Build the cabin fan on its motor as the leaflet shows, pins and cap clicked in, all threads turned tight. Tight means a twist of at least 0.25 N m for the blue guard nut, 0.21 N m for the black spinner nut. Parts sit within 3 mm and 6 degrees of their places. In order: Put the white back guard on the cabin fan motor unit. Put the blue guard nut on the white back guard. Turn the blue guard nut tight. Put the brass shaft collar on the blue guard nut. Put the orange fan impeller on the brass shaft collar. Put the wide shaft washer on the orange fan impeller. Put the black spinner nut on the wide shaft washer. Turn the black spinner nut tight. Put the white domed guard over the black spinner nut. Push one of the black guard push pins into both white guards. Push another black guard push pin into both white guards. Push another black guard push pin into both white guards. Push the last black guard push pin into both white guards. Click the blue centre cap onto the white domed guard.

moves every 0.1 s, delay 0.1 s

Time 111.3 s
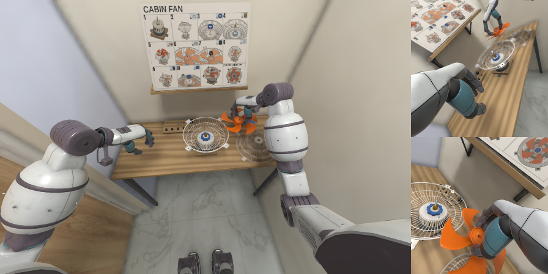C552 R541628383498600503445496583050t521522653i533592654m509592655e586642276 L430626335498599513442510419030t521467654i534417655m509417654e368629221 E495551

R450493486499495499500e478502508
R449494488499494500500e476501510
R449494490499494500500e475500511
R449496491499494499500e474500512
R451498492500494499500e487496513
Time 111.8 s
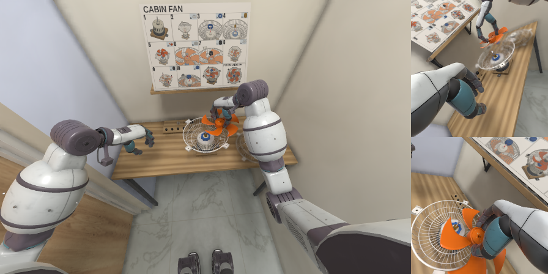C552 R511625376500600502435499576050t521522653i533592654m509592655e573642281 L430626335498599513442510419030t521467654i534417655m509417654e369629221 E495551

R457501493500495500500e499493513
R471504495500497500500e499496507
R484508497
R494506499500499501500
R499501500
